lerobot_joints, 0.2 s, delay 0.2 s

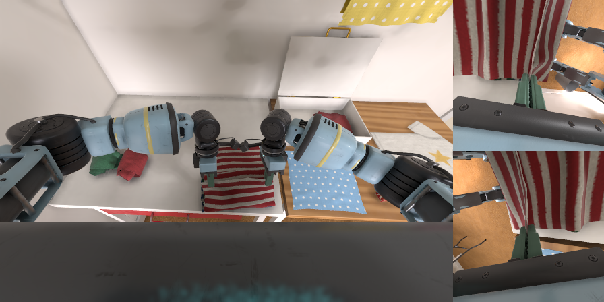R joints 73 29 -72 93 78 -103 -33, 399 -139 196, -36 -2 -93, 93 7 -36, 2. L joints 90 19 -96 89 93 -83 -17, 394 51 199, -35 -3 -94, -93 -7 35, 2. Torso joints 469. Base. Head 0 55. Camera 145 0 736, 57 0 -82, 0 -100 0
{"right_j1.pos": 73.4, "right_j2.pos": 28.6, "right_j3.pos": -72.2, "right_j4.pos": 93.2, "right_j5.pos": 77.7, "right_j6.pos": -102.8, "right_j7.pos": -32.6, "right_grip.pos": 2, "left_j1.pos": 90.4, "left_j2.pos": 19.3, "left_j3.pos": -95.8, "left_j4.pos": 88.8, "left_j5.pos": 93.2, "left_j6.pos": -83.3, "left_j7.pos": -16.7, "left_grip.pos": 2, "t1.pos": 468.8, "forward.pos": 0.0, "left.pos": 0.0, "turn_left.pos": 0.0, "pan.pos": 0.0, "tilt.pos": 54.9}

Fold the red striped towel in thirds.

{"right_j1.pos": 74.3, "right_j2.pos": 22.9, "right_j3.pos": -73.1, "right_j4.pos": 78.4, "right_j5.pos": 79.5, "right_j6.pos": -103.9, "right_j7.pos": -40.6, "right_grip.pos": 0, "left_j1.pos": 87.7, "left_j2.pos": 14.9, "left_j3.pos": -95.0, "left_j4.pos": 74.2, "left_j5.pos": 97.2, "left_j6.pos": -86.4, "left_j7.pos": -27.0, "left_grip.pos": 1, "t1.pos": 468.8, "forward.pos": 0.1, "left.pos": 0.1, "turn_left.pos": 0.0, "pan.pos": 0.0, "tilt.pos": 54.8}
